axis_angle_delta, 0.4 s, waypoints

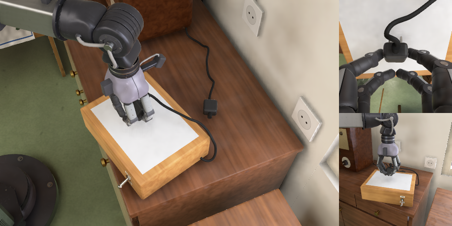R 90 -694 136, 0 0 -100, -54 -84 0, 31, tips 18 -23 147, 18 24 147, -18 8 142, -18 -8 142. Camera -339 -974 854, 53 23 -82, 39 -92 -1

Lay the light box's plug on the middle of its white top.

position: 0.0 0.1 -0.4; rotation: 0.20 -0.08 -0.98 0.1; gripper: 1.7; thumb: 0.0 0.7 -0.2; index: 0.1 -1.1 -0.3; middle: 0.0 0.6 0.2; ring: 0.0 -0.5 0.2
